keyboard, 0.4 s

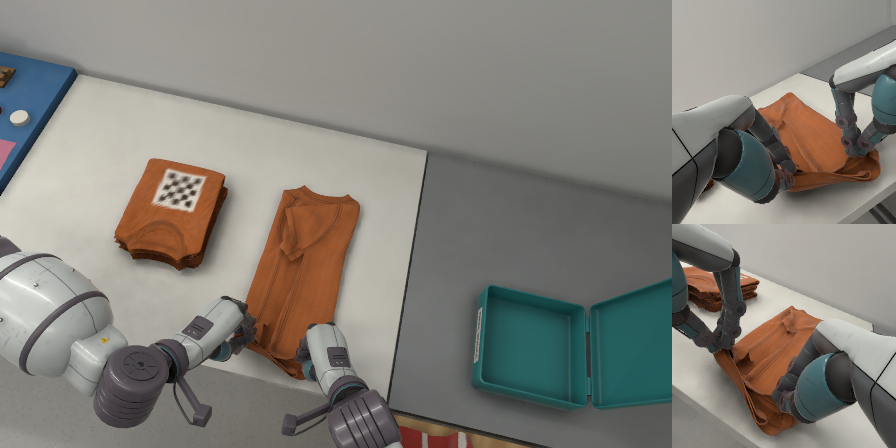R 9 938 225, -29 95 12, 1 -13 99, 0, tips 17 54 152, 29 59 154, 5 61 155. L -104 906 251, 28 96 11, -37 21 -90, 0, tips 21 -51 152, 30 -64 153, 6 -66 154. Base. Camera 986, 6 88 47, 100 -7 0

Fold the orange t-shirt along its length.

R> d3 r19 w4 k1 index 0 -1 -1
